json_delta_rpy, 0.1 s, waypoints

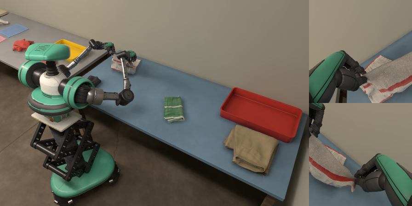R 667 -145 195, 29 12 -95, 94 15 31, 0, tips 16 41 124, 23 54 127, 5 50 126, -13 47 122, -28 49 109. L 701 49 191, 31 -11 -94, -94 9 -32, 0, tips 16 -37 125, 22 -53 126, 4 -50 124, -13 -47 122, -28 -49 109. Base. Camera -672 -1183 1296, 62 38 -68, 50 -87 -3

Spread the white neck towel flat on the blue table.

{"right": {"position": {"x": 0.6, "y": -0.3, "z": 21.6}, "rotation": {"roll": -0.2, "pitch": 0.2, "yaw": -0.1}, "thumb": {"thumb_x": 5.4, "thumb_y": 42.2, "thumb_z": -26.1}, "index": {"index_x": -5.0, "index_y": -29.9, "index_z": -15.3}, "middle": {"middle_x": 0.5, "middle_y": -13.9, "middle_z": -7.8}, "ring": {"ring_x": 0.0, "ring_y": 0.3, "ring_z": 0.0}, "little": {"little_x": 0.1, "little_y": 0.0, "little_z": 0.0}}, "left": {"position": {"x": 0.7, "y": 0.0, "z": 21.1}, "rotation": {"roll": -0.1, "pitch": 0.3, "yaw": -0.3}, "thumb": {"thumb_x": 6.0, "thumb_y": -44.5, "thumb_z": -26.8}, "index": {"index_x": -4.3, "index_y": 28.7, "index_z": -15.5}, "middle": {"middle_x": 1.3, "middle_y": 10.3, "middle_z": -6.0}, "ring": {"ring_x": 0.0, "ring_y": -0.7, "ring_z": -0.1}, "little": {"little_x": 0.1, "little_y": -0.8, "little_z": 0.0}}, "base": {"forward": 0.0, "left": -0.1, "turn_left": 0.0}}
